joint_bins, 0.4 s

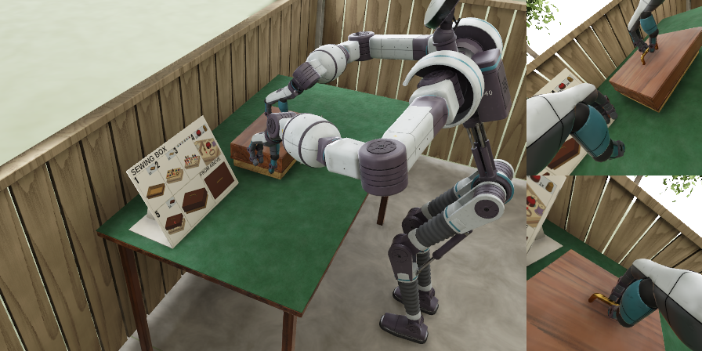R joints 101 19 -86 107 40 -91 85, 694 122 152, 0 0 -100, 100 0 0, 6, tips 20 45 152, 29 70 154, 6 72 155. L joints 88 92 -75 123 74 -42 15, 575 423 158, 0 0 -100, -92 38 -1, 50, tips 21 -23 153, 30 -93 155, 6 -93 155. Torso joints 451. Base. Camera -146 1710 1158, 40 -71 -58, -87 -50 1

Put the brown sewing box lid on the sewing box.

128 128 128 128 128 128 128 0 128 128 129 129 128 129 127 127 128 128 128 128 128 128 128 128 108 128 128 128 128 128 128 128 128 128 128 128 128 128
